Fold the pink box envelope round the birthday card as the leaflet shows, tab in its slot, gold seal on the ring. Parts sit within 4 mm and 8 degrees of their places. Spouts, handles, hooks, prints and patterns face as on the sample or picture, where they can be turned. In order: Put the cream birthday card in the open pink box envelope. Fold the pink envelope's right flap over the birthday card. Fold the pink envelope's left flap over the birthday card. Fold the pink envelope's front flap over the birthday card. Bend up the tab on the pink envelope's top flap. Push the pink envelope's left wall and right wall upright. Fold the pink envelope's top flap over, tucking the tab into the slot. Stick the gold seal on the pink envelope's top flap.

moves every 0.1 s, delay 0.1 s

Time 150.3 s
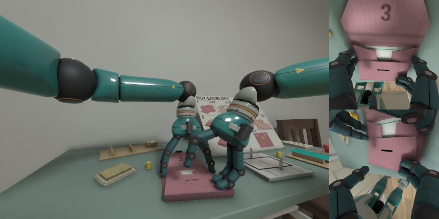C500 R523534317444583497582556509067t500458642i512543643m488540643e614479274 L518541335500598480600502509126t500573645i512429646m488431647e450484314 E509500

R499503502 L500497501t500502501i500497501m500497500
R500502502i500500501m500514501 Lt500503500i500497499m500496499
L500499501t500504499i500496498m500495498
R500503501i500499501 L500499500t500508495i500492495m500492495
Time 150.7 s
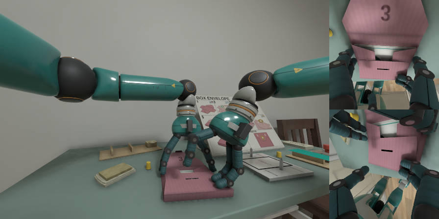C500 R523533318444583497582556509068t500457642i512543643m488541643e614479274 L518540335500598480600502509126t500576646i512425646m488427647e450483314 E509500

R500504501i500499500m500513500 L500497501t500516489i500485490m500484490
R500504502i500499500 L500496501t500522483i500477486m500476485
R501504502499500500500 L500493502t500520484i500480487m500478486
R501504502498500500500 L500490504t500511489
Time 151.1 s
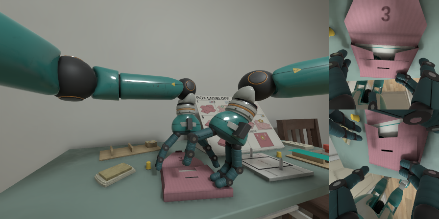C500 R522533318444582497582556509067t500457642i512542643m488541643e614479275 L517538335500598480600502509126t500594633i512406635m488408636e450482314 E509500

Ri500499500 L500487506
L500485507
L500486507t500501499m500499499
L500491507
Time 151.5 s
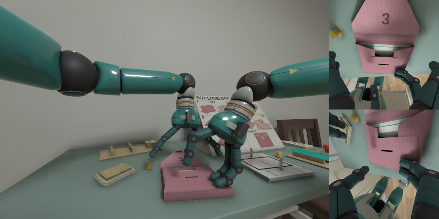C500 R522533319444583495582556508067t500457642i512541643m488541643e613479275 L517532337500598480600502509126t500600626i512398629m488398629e452479314 E509500

L500495506
L500498503
hold
hold
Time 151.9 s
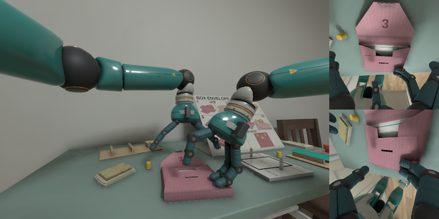C500 R522533319444583495582556508067t500457642i512541643m488542643e613479275 L517530339500598480600502508126t500601626i512398629m488398629e452478314 E509500

R501504499501500501500
R501505498
R501505497m500512500
hold
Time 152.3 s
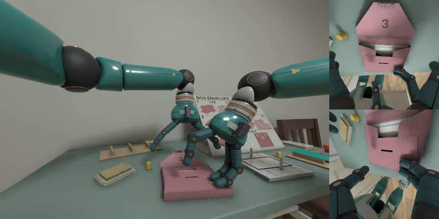C500 R522533318443582496582557509067t500457642i512541643m488541643e614479274 L517530339500598480600502508126t500601626i512398629m488398629e452478314 E509500

hold
Ri500501500
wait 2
Lt500500501i500501501m500501501
Lt500494506i500507506m500507506
Lt500484514i500517513m500517513
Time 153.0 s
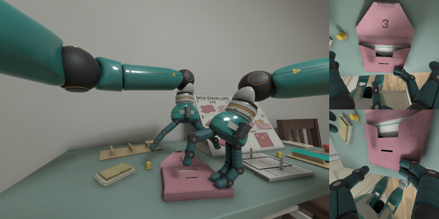C500 R523533318443582496582557509067t500458642i512541643m488541643e614479274 L517530339500598480600502509126t500601626i512399629m488399629e452478314 E509500

Lt500477517i500524515m500524515
Lt500479513i500522512m500522512
Lt500487508i500514507m500514507
Ri500501499
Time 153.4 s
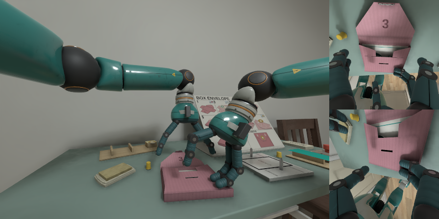C500 R523533318443582496582557509067t500458642i512541643m488541643e614479274 L517530339500598480600502509126t500578643i512422645m488422645e452478314 E509500

hold
hold
Rm500513501 L499501499500500499500t500491500i500509500m500509500
Ri500500501 L499501498500499497500t500488500i500512500m500512500
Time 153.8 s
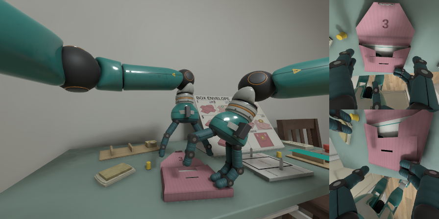C500 R523533318443582496582557509067t500458642i512541642m488541643e614479274 L517530339500598480600502508126t500575646i512426647m488426647e452478314 E509500

L498502497500499496500t500490499i500511499m500511499
L497503496501499495500t500492499i500504499m500504499
L496503495501499494500i500505500m500505500
L497502495500499494500t500498501i500506501m500506501
